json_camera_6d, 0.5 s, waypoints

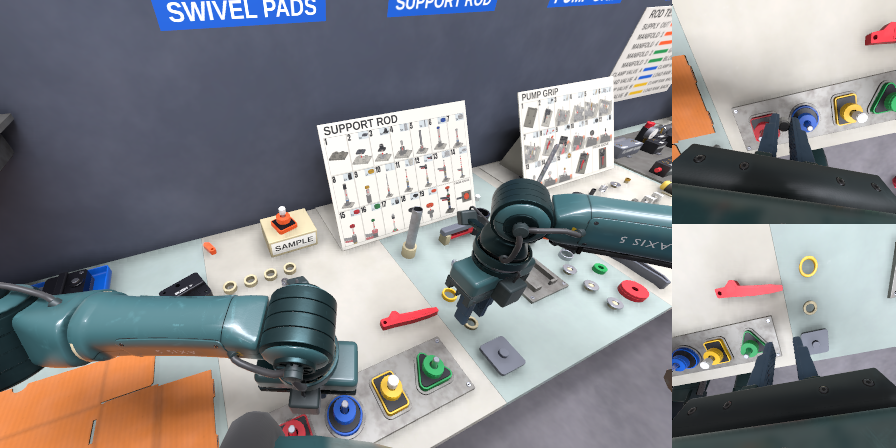R 220 143 497, 0 76 65, 91 -27 31, 26. L -32 229 425, 0 66 75, 100 3 -3, 15. Base. Camera 540, 0 -76 -65
{"right": {"position": [0.220, 0.143, 0.497], "rotation": [-0.408, -0.590, 0.697, 0.913, -0.266, 0.309], "gripper": 0.026}, "left": {"position": [-0.032, 0.229, 0.425], "rotation": [0.042, -0.749, 0.662, 0.999, 0.032, -0.027], "gripper": 0.015}, "base": [0.000, 0.000, 0.000]}

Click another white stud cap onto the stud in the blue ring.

{"right": {"position": [0.220, 0.143, 0.497], "rotation": [-0.408, -0.590, 0.697, 0.913, -0.266, 0.310], "gripper": 0.026}, "left": {"position": [0.015, 0.225, 0.427], "rotation": [0.111, -0.750, 0.652, 0.994, 0.078, -0.079], "gripper": 0.007}, "base": [0.000, 0.000, 0.000]}
